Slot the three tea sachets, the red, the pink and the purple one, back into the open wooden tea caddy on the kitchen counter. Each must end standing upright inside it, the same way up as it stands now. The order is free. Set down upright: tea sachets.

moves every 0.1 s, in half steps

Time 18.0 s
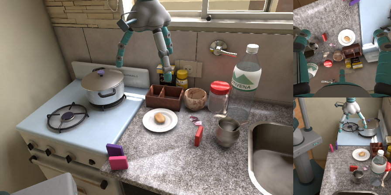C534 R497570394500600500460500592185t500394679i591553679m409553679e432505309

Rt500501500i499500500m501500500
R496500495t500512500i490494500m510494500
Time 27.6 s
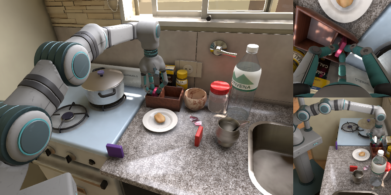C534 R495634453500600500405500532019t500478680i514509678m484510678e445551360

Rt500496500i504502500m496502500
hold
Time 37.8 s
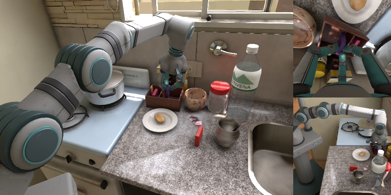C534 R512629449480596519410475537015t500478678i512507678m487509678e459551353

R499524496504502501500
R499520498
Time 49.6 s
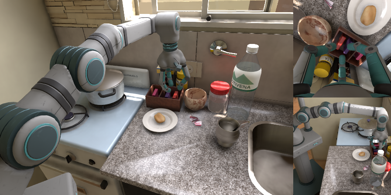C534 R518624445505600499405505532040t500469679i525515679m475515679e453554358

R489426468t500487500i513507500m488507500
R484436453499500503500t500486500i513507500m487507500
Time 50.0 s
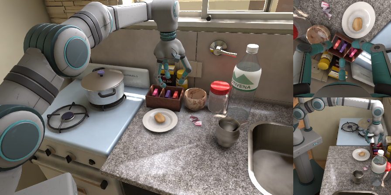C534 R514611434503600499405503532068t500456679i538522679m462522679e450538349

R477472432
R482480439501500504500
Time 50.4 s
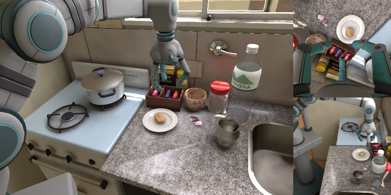C534 R510607421501600501405500532070t500456679i539522679m461522679e446524337

R493494479
R497496491
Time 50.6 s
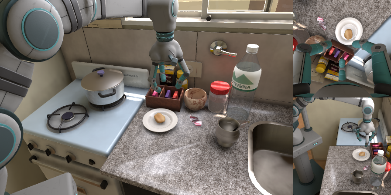C534 R509607420500600500405500532070t500456679i539522679m461522679e445522335

hold
hold
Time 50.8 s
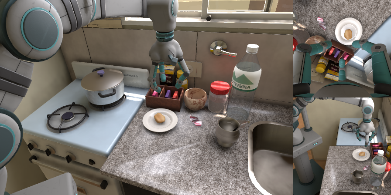C534 R509606419500600500405500532070t500456679i539522679m461522679e445522335

hold
hold
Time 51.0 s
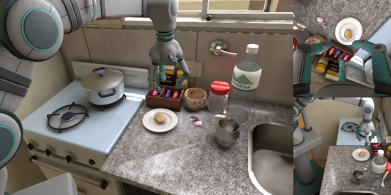C534 R509607420500600500405500532070t500456679i539522679m461522679e445522335

hold
hold
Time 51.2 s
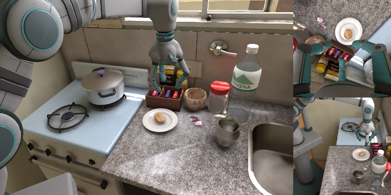C534 R509607420500600500405500532070t500456679i539522679m461522679e445522335

hold
hold
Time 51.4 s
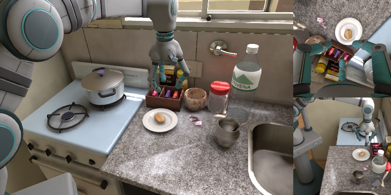C534 R509607420500600500405500532070t500456679i539522679m461522679e445522335

hold
hold
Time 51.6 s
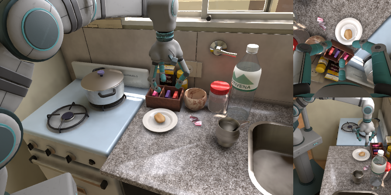C534 R509607420500600500405500532070t500456679i539522679m461522679e445522335

done
